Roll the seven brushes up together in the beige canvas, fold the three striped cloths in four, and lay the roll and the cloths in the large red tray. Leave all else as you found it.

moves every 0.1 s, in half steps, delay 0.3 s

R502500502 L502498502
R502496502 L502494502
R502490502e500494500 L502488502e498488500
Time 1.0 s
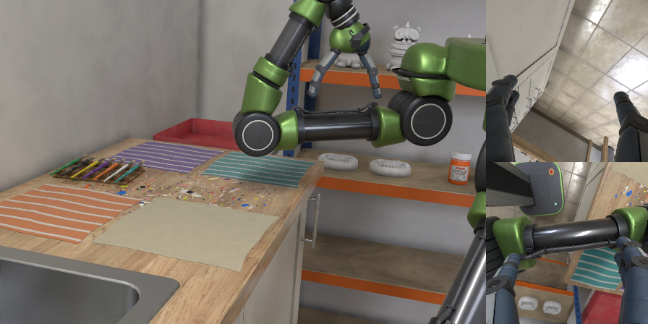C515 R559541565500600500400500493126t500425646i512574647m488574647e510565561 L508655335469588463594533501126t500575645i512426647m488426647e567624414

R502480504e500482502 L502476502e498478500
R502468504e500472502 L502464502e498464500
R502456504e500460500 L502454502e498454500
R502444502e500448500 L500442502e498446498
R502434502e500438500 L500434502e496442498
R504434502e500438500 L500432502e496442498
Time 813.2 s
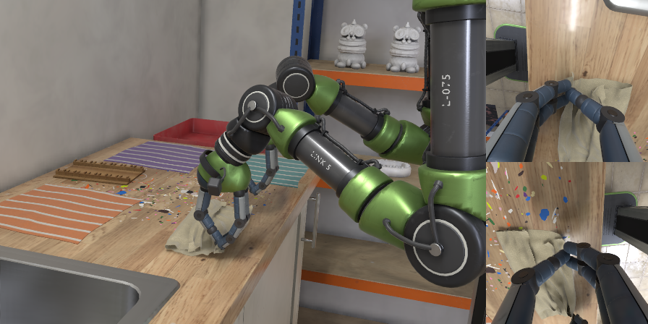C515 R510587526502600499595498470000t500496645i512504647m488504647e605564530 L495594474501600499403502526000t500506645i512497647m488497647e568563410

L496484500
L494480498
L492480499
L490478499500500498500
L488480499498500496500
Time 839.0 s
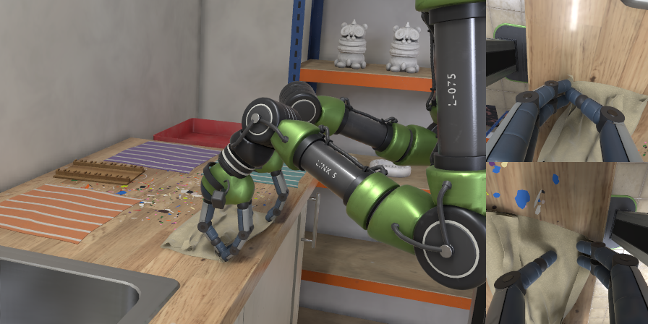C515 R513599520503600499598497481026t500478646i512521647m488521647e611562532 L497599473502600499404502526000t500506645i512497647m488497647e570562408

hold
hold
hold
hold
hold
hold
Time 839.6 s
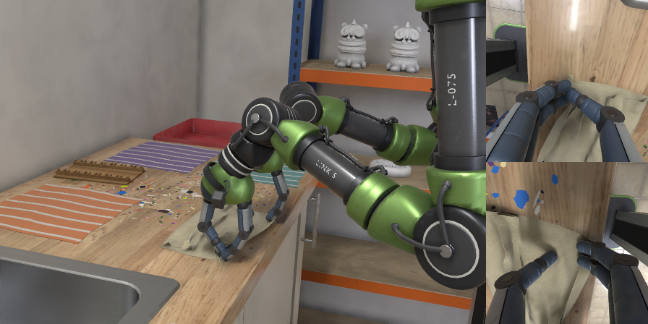C515 R513599520503600499598497481026t500478645i512521647m488521647e611562532 L497599473502600499404502526000t500506645i512497647m488497647e570562408

hold
hold
hold
hold
hold
hold
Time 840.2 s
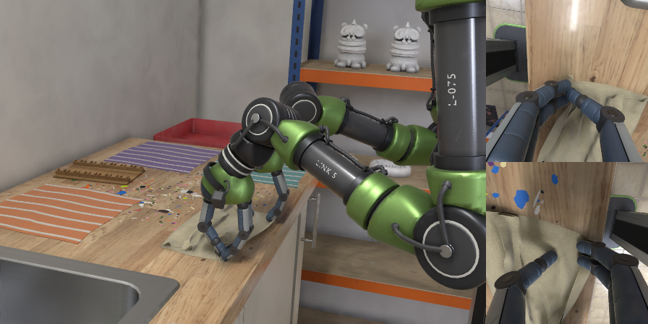C515 R513599520503600499598497481026t500478645i512521647m488521647e611562532 L497599473502600499404502526000t500506645i512497647m488497647e570562408

Rt500505500i500495500m500495500
hold
Rt500505500i500495500m500495500
Rt500505500i500495500m500495500
R502504500t500504500i500495500m500495500
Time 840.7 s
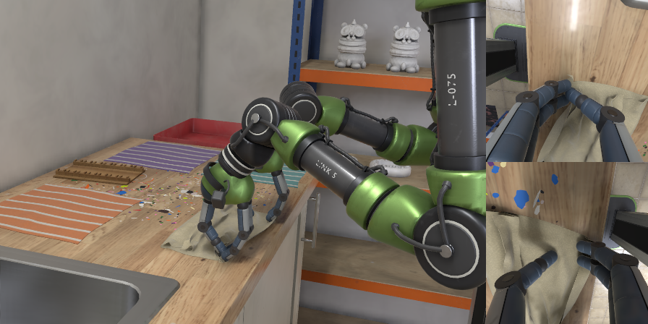C515 R513599520503600499598497481024t500479645i512520647m488520647e611562532 L497599473502600499404502526000t500506645i512497647m488497647e570562408

Rt500504500i500495500m500495500
Rt500504501i500495500m500495500
Rt500504501i500495500m500495500
Rt500504501i500495500m500495500
Rt500505500i500495500m500494500
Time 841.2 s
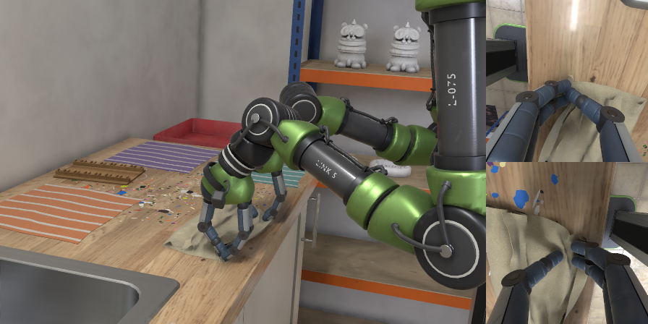C515 R513599520503600499598497481010t500486645i512513647m488513647e611562532 L497599473502600499404502526000t500506645i512497647m488497647e570562408

Rt500505500i500494500m500494500
Rt500505500i500494500m500494500
Rt500501500i500494500m500494499
Rt500504498i500496498m500495498
Rt500508497i500493497m500492497
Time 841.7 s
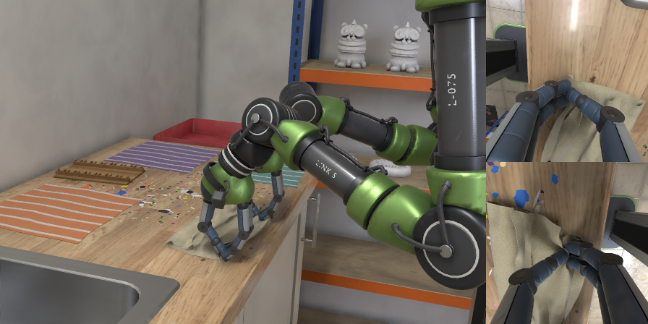C515 R513599520503600499598497481000t500493646i512506647m488506647e611562532 L497599473502600499404502526000t500506645i512497647m488497647e570562408

Rt500512495i500492496m500491496
hold
hold
Rm500491496
hold
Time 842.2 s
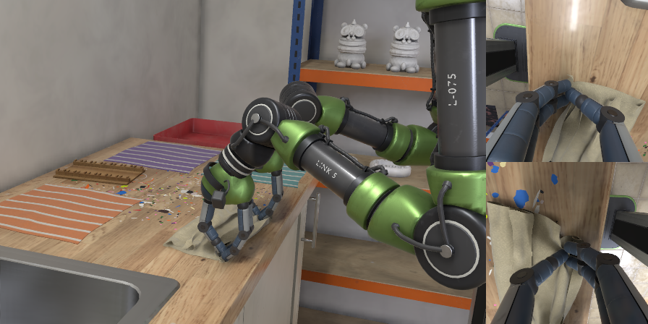C515 R513599520503600499598497481000t500493646i512504647m488504648e611562532 L497599473502600499404502526000t500506645i512497647m488497647e570562408

hold
R502502500t500515493i500489495m500487494 L500498500
R502500502t500519490i500485493m500484492 L500496500
R500496502 L498490500
R498490502 L498488500
R498484502i500486493 L498484502
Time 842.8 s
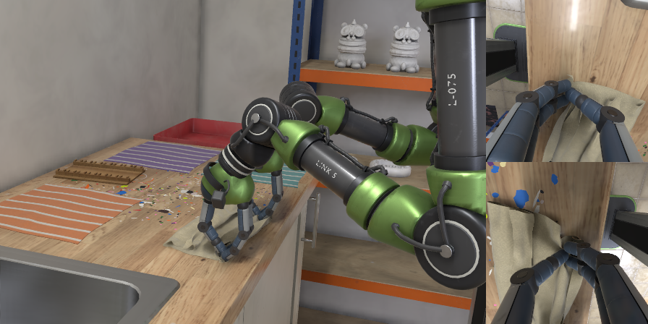C515 R513599520503600499598497481000t500494646i512504647m488504648e611562532 L497599473502600499404502526000t500506645i512497647m488497647e570562408

R496480502500502498500 L496482502
R494480504 L494480502498502498500
R492478505500504496500 L492480503498502496500
R492480505500506496500 L490480503498502494500
R492478505500508496500 L488478505500502496500
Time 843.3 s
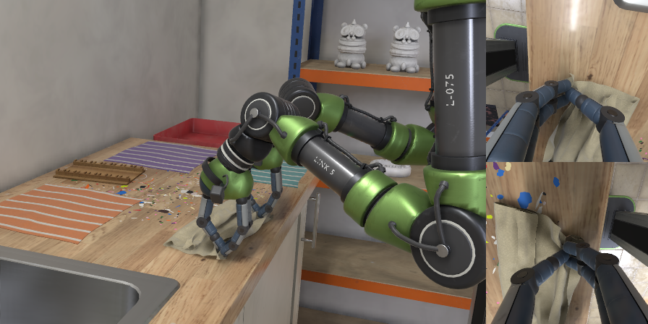C515 R513597521503600499598496481000t500494646i512503647m488504648e610563531 L496597473502600499403502526000t500506645i512497647m488497647e569563409

R490480507500508496500 L488480503500504496500
R490480507500506496500 L488480505500504496500
R488480507500506496500 L486482505498502494500
R488482507500506496500 L486482507498502494500
R488484507500506496500 L486484505
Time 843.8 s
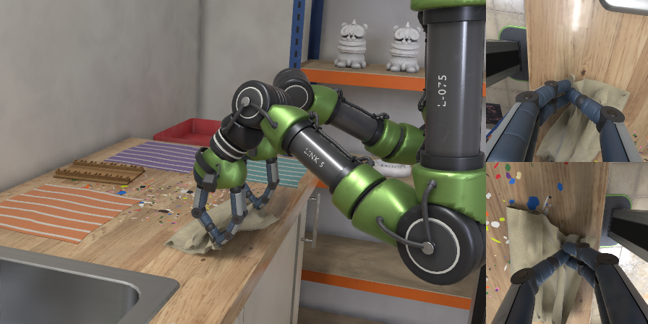C515 R511593522506600498597493476000t500494646i512503647m488504648e605564530 L494592474505600499404505528000t500506645i512497647m488497647e566564413

R488484507500506498500 L486486505498502496500
R490486505500504498500 L488488505
R492488505500504498500 L490490505500502498500
R494492502 L494492502
hold
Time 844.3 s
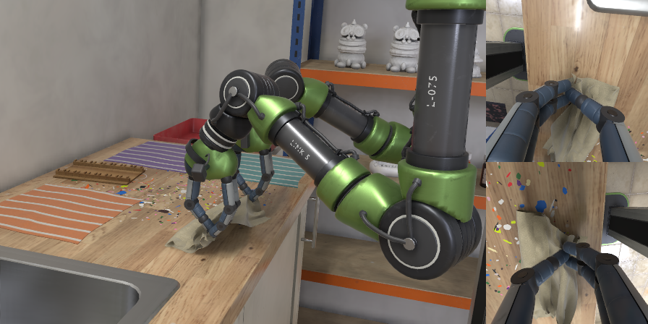C515 R508589523509600497596491473000t500494646i512503647m488504648e599564529 L491589475508600497405508529000t500506645i512497647m488497647e562565418

hold
hold
hold
hold
hold
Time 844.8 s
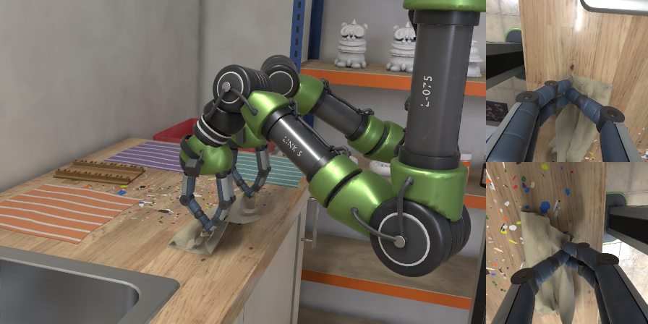C515 R507588524510599497595490471000t500494646i512503647m488504647e597565529 L489587476509600497405510530000t500506645i512497647m488497647e560565419

R502498500
hold
hold
hold
hold
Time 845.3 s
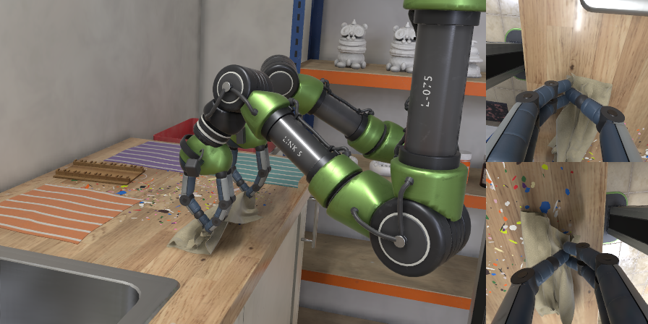C515 R507588524510599497595490471000t500494646i512503647m488504647e597565529 L489587476509600497405510530000t500506645i512497647m488497647e560565419

R502498498
hold
hold
hold
hold
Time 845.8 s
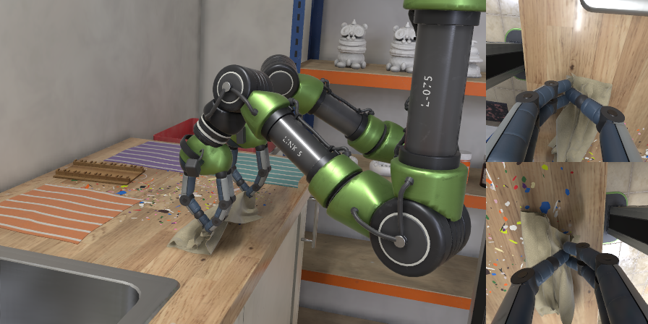C515 R507587524510599497595490470000t500494646i512503647m488504647e597565529 L489587476509600497405510530000t500506645i512497647m488497647e560565419

hold
hold
hold
hold
hold
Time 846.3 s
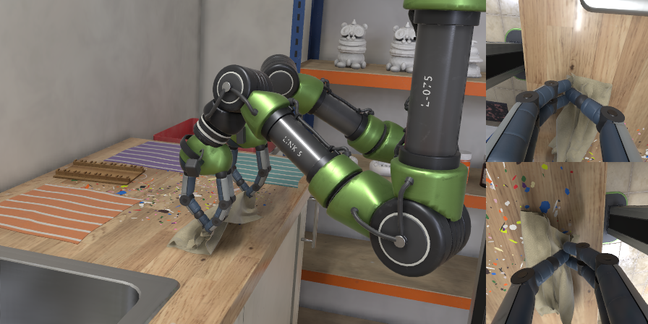C515 R507587524510599497595490471000t500494646i512503647m488504647e597565529 L489587476509600497405510530000t500506645i512497647m488497647e560565419

hold
hold
hold
hold
hold
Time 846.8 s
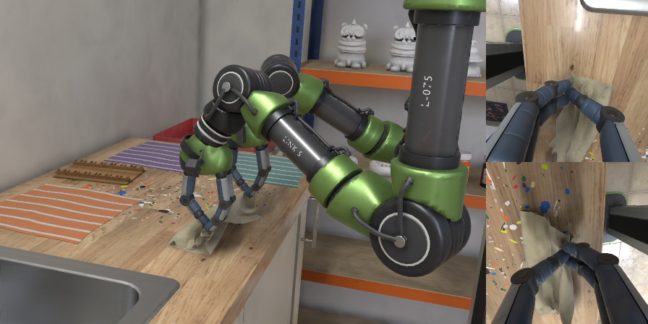C515 R507587524510599497595490471000t500494646i512503647m488504647e597565529 L489587476509600497405510530000t500506645i512497647m488497647e560565419

hold
hold
hold
R500498502 L498498500500500498500
R498496502500502498500 L496494502
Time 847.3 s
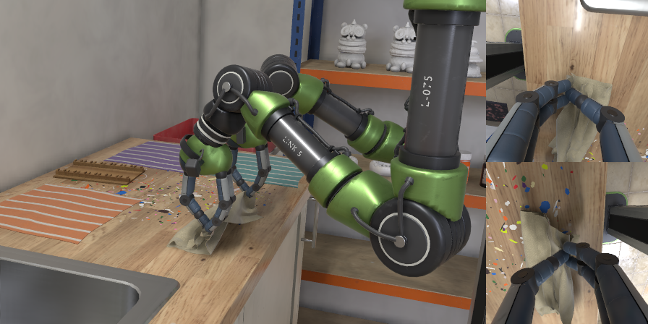C515 R507587524510599497595490471000t500494646i512503647m488504647e597565529 L489587476509600497405510530000t500506645i512497647m488497647e560565419

R496494504500502496500 L492492503498502496500
R492494505500504496500 L488490503498502496500
R492494507498504494500 L486490505498502494500
R491492509498504494500 L484488505500502494500
R489492509497504492500 L482488505499502492500
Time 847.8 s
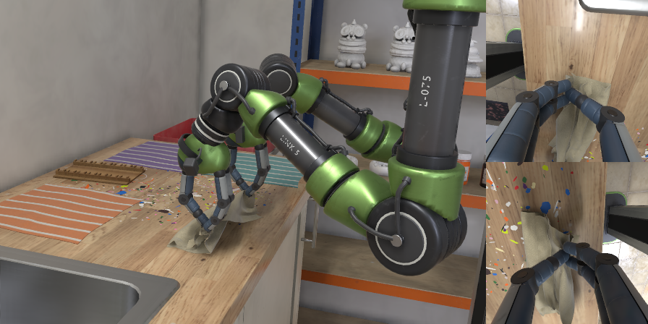C515 R506587524511599497595489470000t500494646i512503647m488504647e595565529 L488587476510599497405511530000t500506645i512497647m488497647e558565421

R489494509499504492500 L480490505497502492500
R487494509499504492500 L480492507497502492500
R487496509499506492500 L480494507497502492500
R487498509 L480496507498502494500
R487498509500504494500 L480496505500502494500
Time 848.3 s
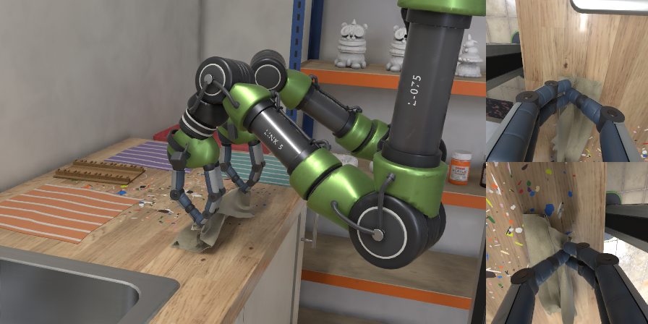C515 R504586526515599495593484467000t500494646i512503647m488504647e590565528 L485585477515599495406516531000t500506645i512497647m488497647e553565425

R487498511500504494500 L480498507500504496500
R485500511 L480500507500504496500
R485500509500504496500 L478502507
R485502509500504496500 L478502507500502496500
R485502509 L480502507500502496500
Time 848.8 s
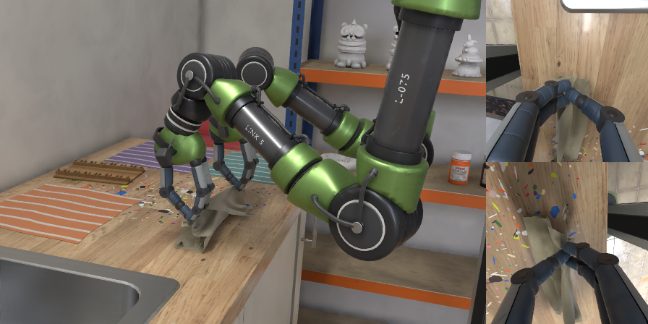C515 R501586528520598494591479465000t500494646i512503647m488504647e584565528 L480584479520598494408521533000t500506645i512497647m488497647e547564430

R485504509500502496500 L482502507500502496500
R488504507 L486502505
R490502507500502498500 L488504505500502498500
R494502504
hold
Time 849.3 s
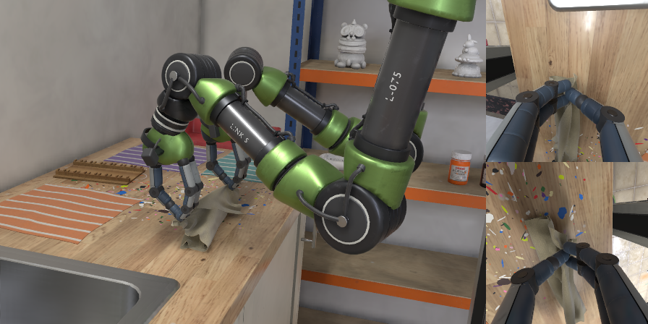C515 R497586530523597493590477463000t500494646i512503647m488504647e579564528 L476585480523597493409524534000t500506645i512497647m488497647e543564433

hold
hold
hold
hold
hold
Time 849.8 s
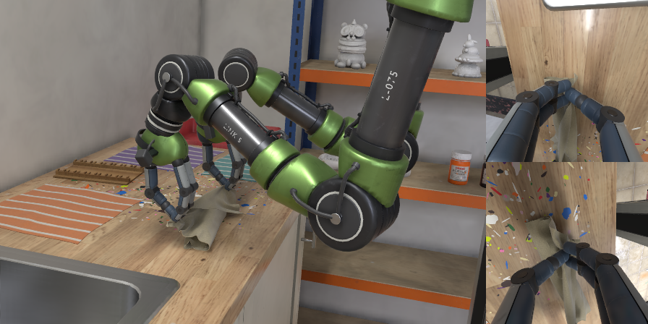C515 R496587531524597493589476462000t500494646i512503647m488504647e577564528 L474585481523597493410524535000t500506645i512497647m488497647e541563433

hold
hold
hold
hold
hold
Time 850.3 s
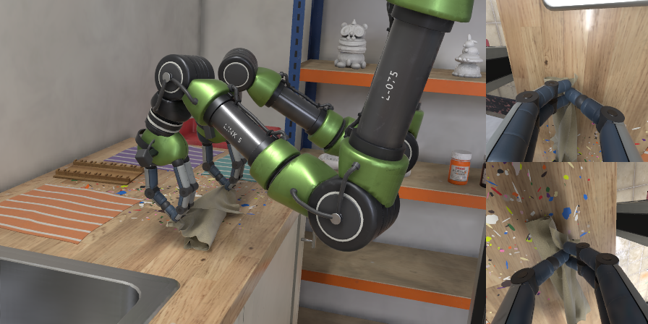C515 R496587531523597493589476462000t500494646i512503647m488504647e577564528 L474585481523597493410524535000t500506645i512497647m488497647e541563433

hold
hold
hold
hold
hold
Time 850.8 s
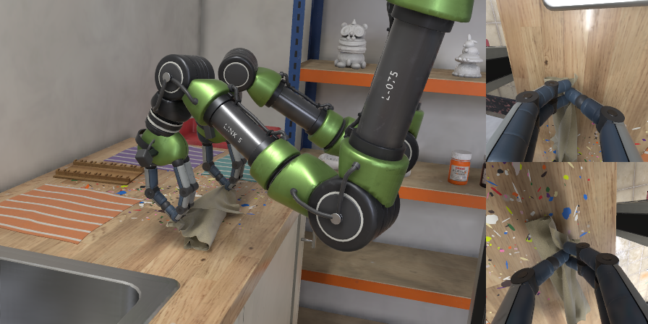C515 R496587531523597493589476462000t500494646i512503647m488504647e577564528 L474585481523597493410524535000t500506645i512497647m488497647e541563433

hold
hold
hold
hold
hold
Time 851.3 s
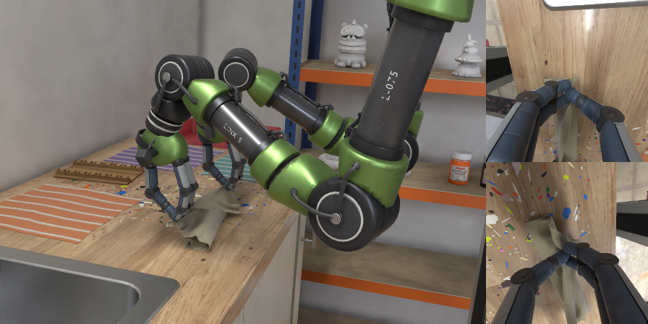C515 R496587531523597493589476462000t500494646i512503647m488504647e577564528 L474585481523597493410524535000t500506645i512497647m488497647e541563433

hold
hold
hold
hold
hold
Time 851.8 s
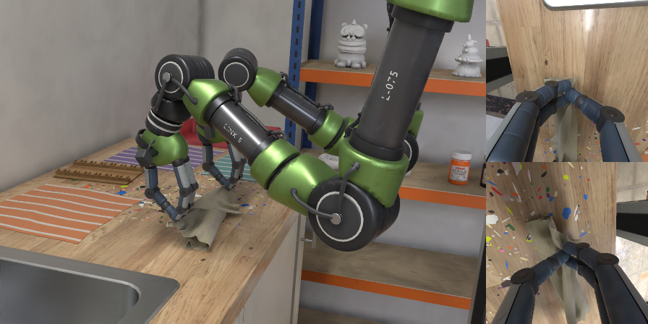C515 R496587531523597493589476462000t500494646i512503647m488504647e577564528 L474585481523597493410524535000t500506645i512497647m488497647e541563433

hold
hold
R498500500 L498500500
R496502502 L496502500498498500500
R492502505498500498500 L492504503
